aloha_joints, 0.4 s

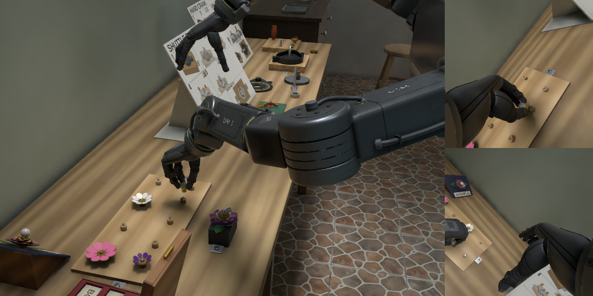R joints 119 26 -112 100 77 -67 78, 566 -57 270, 0 0 -100, 100 0 0, 81, tips 13 -10 103, 18 89 104, 3 90 105, -11 90 102, -24 88 86. L joints 79 35 -98 94 52 -48 49, 582 83 59, 0 0 -100, -91 42 0, 9, tips 13 -28 105, 20 -48 106, 5 -50 106, -8 -35 50, -18 -34 46. Torso joints 707. Base. Camera 375 938 582, 13 -88 -45, -99 -15 1
[1.376, 0.619, -1.710, 1.637, 0.902, -0.842, 0.855, 0.11, 0.013, -0.028, 0.105, 0.020, -0.048, 0.106, 0.005, -0.050, 0.106, -0.008, -0.035, 0.050, -0.018, -0.034, 0.046, 2.069, 0.462, -1.946, 1.753, 1.344, -1.168, 1.362, 1.00, 0.013, -0.010, 0.103, 0.018, 0.089, 0.104, 0.003, 0.090, 0.105, -0.011, 0.090, 0.102, -0.024, 0.088, 0.086, 0.707, 0.000, 0.000, 0.000]

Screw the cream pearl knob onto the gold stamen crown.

[1.373, 0.672, -1.663, 1.827, 0.734, -1.159, 1.294, 0.00, 0.013, -0.036, 0.103, 0.019, -0.044, 0.105, 0.005, -0.047, 0.105, -0.008, -0.035, 0.050, -0.018, -0.034, 0.046, 2.070, 0.462, -1.946, 1.752, 1.345, -1.168, 1.361, 1.00, 0.013, -0.010, 0.103, 0.018, 0.089, 0.104, 0.003, 0.090, 0.105, -0.011, 0.090, 0.102, -0.024, 0.088, 0.086, 0.706, 0.000, 0.000, 0.000]
